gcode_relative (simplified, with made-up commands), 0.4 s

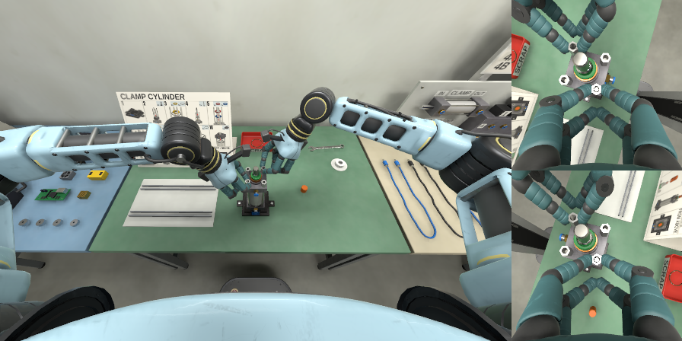R 442 -42 194, -12 43 -90, 96 28 1, 8, tips 19 -12 130, 19 12 131, -19 5 129, -19 -6 128. L 384 41 193, 12 -43 -90, -96 -28 0, 8, tips 19 11 130, 19 -13 131, -19 -5 128, -19 6 128. Base. Head 0 54. Camera 126 0 621, 58 0 -81, 0 -100 0

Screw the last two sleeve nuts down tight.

T1 G91 G1 X10.0 Y5.3 Z-0.6 A-0.2 B-0.1 C31.7 S22.6
T1 M100 (thumb) 0.0 -13.1 1.4
T1 M100 (index) 0.0 14.6 1.6
T1 M100 (middle) 0.0 15.2 3.5
T1 M100 (ring) 0.0 -14.1 3.4
T2 G91 G1 X-8.9 Y-5.4 Z-0.8 A0.0 B0.0 C31.9 S22.2
T2 M100 (thumb) 0.0 11.9 1.4
T2 M100 (index) 0.0 -14.8 2.3
T2 M100 (middle) 0.0 -16.2 3.6
T2 M100 (ring) 0.0 15.0 3.5
